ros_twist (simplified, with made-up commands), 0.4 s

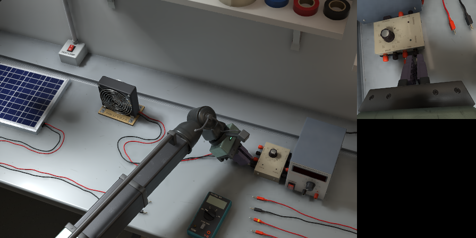R 735 -355 36, -5 -73 -68, -100 6 0, 7. Base. Camera -148 -539 1367, 57 25 -79, 35 -94 -4

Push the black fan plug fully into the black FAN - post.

twist: {linear: {x: -0.001, y: -0.019, z: 0.000}, angular: {x: 0.00, y: 0.00, z: 0.00}}
gripper: {position: 0.000}
cmd_vel: {linear: {x: 0.000, y: 0.000}, angular: {z: 0.000}}
